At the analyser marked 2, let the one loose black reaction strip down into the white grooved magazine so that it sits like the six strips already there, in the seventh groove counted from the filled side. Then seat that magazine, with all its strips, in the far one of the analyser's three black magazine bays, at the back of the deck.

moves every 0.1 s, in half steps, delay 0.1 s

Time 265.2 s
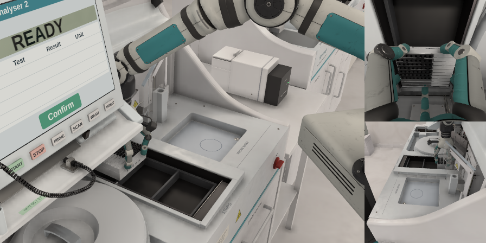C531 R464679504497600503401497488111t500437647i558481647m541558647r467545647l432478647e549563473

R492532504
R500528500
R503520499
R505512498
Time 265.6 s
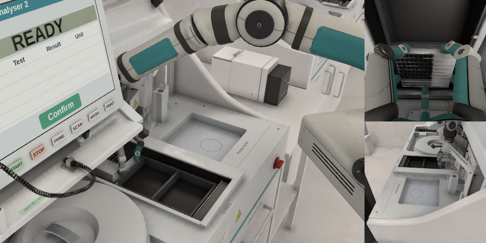C531 R460686506496600503401496488111t500437647i559481647m541558647r467545647l432478647e547572475

hold
hold
R503500499t500507500i491506500m491490501r509490499l513506501
Rt500499500i500500501m500500501r500499500l500500501
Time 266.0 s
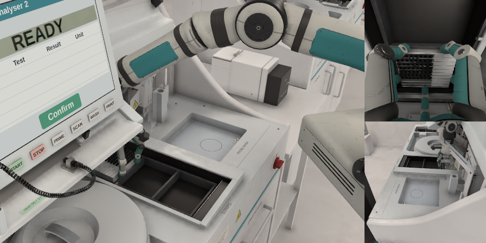C531 R460688506496600503401496488111t500437647i559481647m541558647r467545647l432479647e546573475

Ri501500500m500501500r499500500l499500500
Rt500499500
Rt500499500i501500500m500500499r500500499l500499500
Rt500499500i501500500m501500500r500501500l499500500
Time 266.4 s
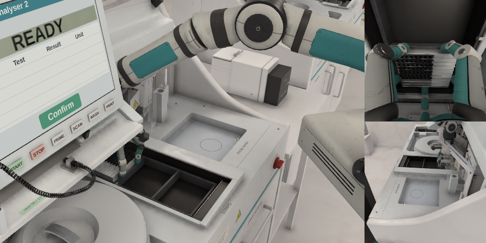C531 R460688506496600503401496488115t500435647i560480647m542560647r465547647l430478647e546574475

Rt500496500i504499500m502503500r498503500l497499500
Ri505499500l497499500
Ri505499500m501501500l498499500
Ri504499500m500499500l501500500
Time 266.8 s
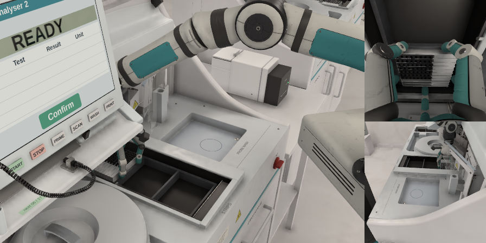C531 R460688506496600503401496488121t500432647i563480647m544562647r463549647l427477647e546574475

Rt500499500i503499500r498503500
Rm499498500r496506500l502500500
Rt500499500m499498500r496507500l502500500
Rm499497500r495507500l502501500
Rm499497500r495508499l503501500
Rm498497500r494509499l503501500
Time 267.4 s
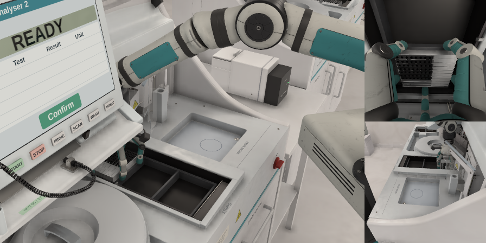C531 R460688506496600503401496488122t500430647i567479647m543560647r462552647l430477647e546573475

R500486500t500495500i504498500m501502500r491513498l498499500
R500466500m502503500r490515498l497499500
R508450496i504499500r489516497
R520446490t500498500m501501500r490514497l499500500
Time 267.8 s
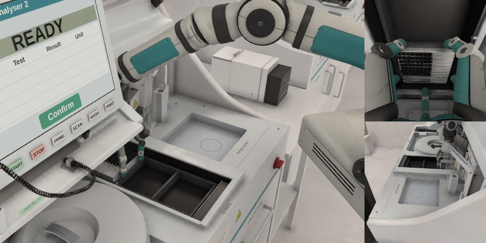C531 R460684506496600503401496488132t500426647i570477647m544561647r457559647l428477647e547571474

R542448479r497504499
R569454467m500499500r503495501l501500500
R584460460500502500500r505493502
R584464460r504494501
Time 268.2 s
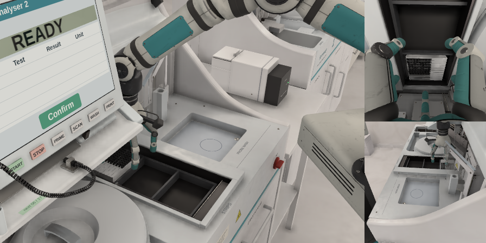C531 R471674501495600503401495488138t500425647i571477647m545561647r453565646l428477647e552554472

R572470466498502499500
R551480476
R530488487
R515494495
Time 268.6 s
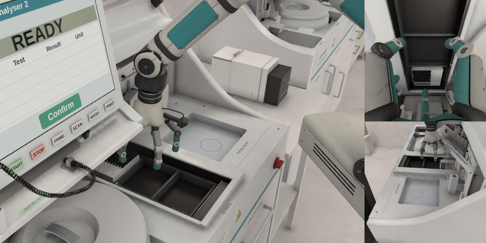C531 R485668494495600503401495489135t500425647i571477647m545561647r456561646l429477647e561539468

hold
hold
hold
hold
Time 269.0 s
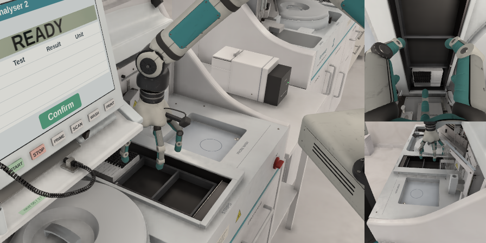C531 R486668494495600503401495489135t500425647i571477647m545561647r456561646l429477647e562537468

hold
hold
hold
hold
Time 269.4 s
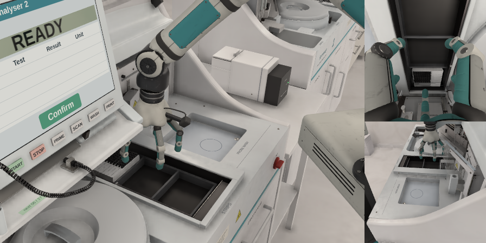C531 R486668494495600503401495489135t500425647i571477647m545561647r456561646l429477647e562538468

hold
hold
hold
hold
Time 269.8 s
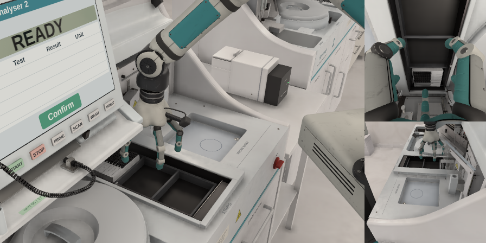C531 R486668494495600503401496489135t500425647i571477647m545561647r456561646l429477647e562538468

done
